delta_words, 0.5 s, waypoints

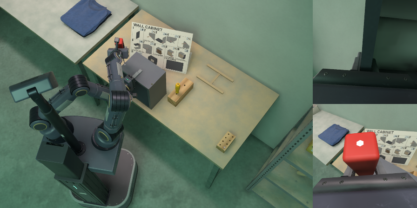R -264 1494 1117, 5 61 79, 100 -1 -6, 42. L -166 1652 1051, 65 0 76, 0 100 0, 16. Base. Camera 1924, -4 89 45, 100 4 0

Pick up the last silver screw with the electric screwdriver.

R right 70 up 40 near 30 cw 10 close 10 L up 2 tipaway 0 close 16 B500500500
